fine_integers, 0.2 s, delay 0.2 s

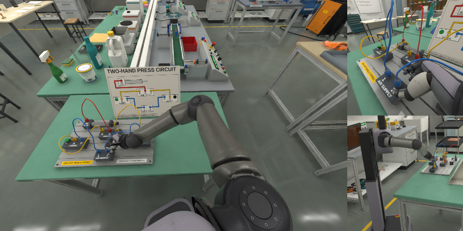R 497 133 67, -7 74 -67, 99 -4 -15, 30, tips 13 10 104, 13 69 105, 5 37 61, -8 34 55. Base. Camera 119 -34 669, 56 -27 -79, -44 -90 0
49669,13344,6700,-17774,-15992,-6330,3020,1281,1034,10426,1270,6908,10493,530,3722,6135,-828,3384,5547,0,0,0

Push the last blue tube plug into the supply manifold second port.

47010,11159,7181,-17546,-15978,-6778,2792,1260,1072,10452,1277,6700,10502,530,3632,6231,-828,3398,5598,10,4,1
